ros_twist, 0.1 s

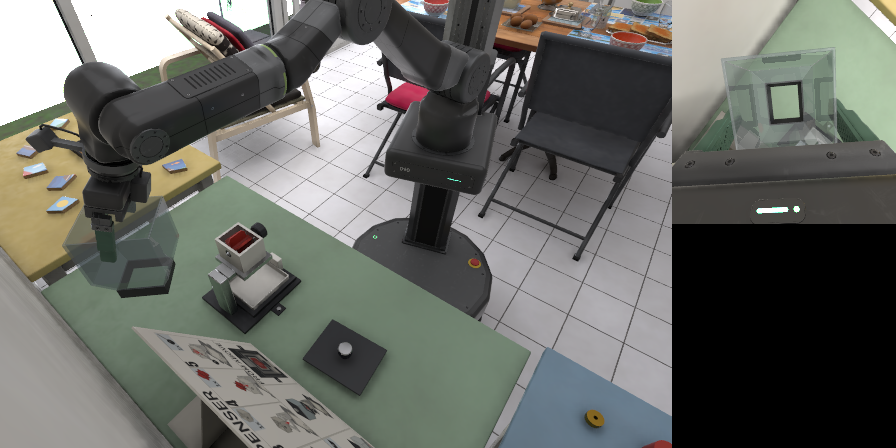R 735 -415 280, 14 -28 -95, -89 -45 0, 100. Camera 1022 73 724, -66 -27 -70, -36 93 -1

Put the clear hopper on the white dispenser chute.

twist: {linear: {x: -0.147, y: 0.146, z: 0.142}, angular: {x: -0.01, y: 0.00, z: -1.27}}
gripper: {position: 0.090}
